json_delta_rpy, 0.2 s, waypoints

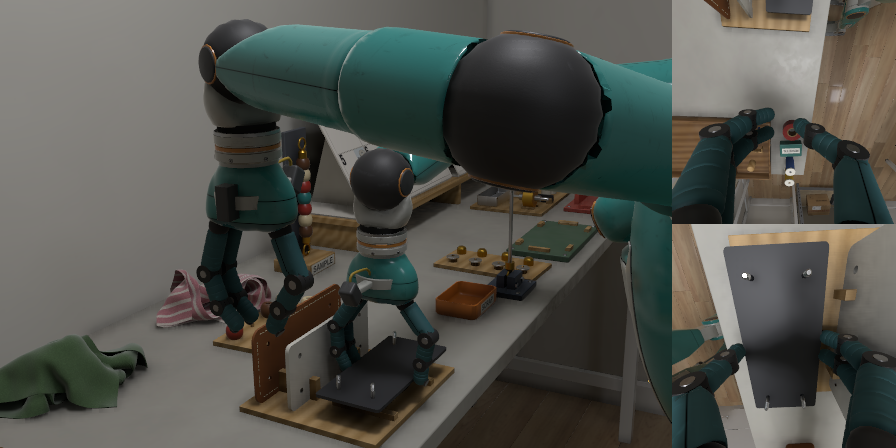R 402 194 47, 1 0 -100, 100 -2 1, 81, tips 0 -52 145, 12 47 146, -12 47 146. L 408 438 200, 0 0 -100, -100 3 0, 20, tips 0 19 145, 12 -18 146, -12 -18 146. Base. Camera -17 1016 484, 49 -83 -27, -87 -50 -3

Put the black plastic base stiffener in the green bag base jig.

{"right": {"position": {"x": 0.3, "y": -19.3, "z": 19.8}, "rotation": {"roll": -0.1, "pitch": 0.0, "yaw": -0.1}, "grip": 0.53, "thumb": {"thumb_x": 0.0, "thumb_y": 6.8, "thumb_z": 0.2}, "index": {"index_x": 0.0, "index_y": -5.8, "index_z": 0.0}, "middle": {"middle_x": 0.0, "middle_y": -4.9, "middle_z": 0.0}}, "left": {"position": {"x": 0.0, "y": -0.1, "z": 0.0}, "thumb": {"thumb_x": 0.0, "thumb_y": -0.6, "thumb_z": -0.7}, "index": {"index_x": 0.0, "index_y": -0.1, "index_z": -0.1}, "middle": {"middle_x": 0.0, "middle_y": -0.1, "middle_z": -0.1}}}
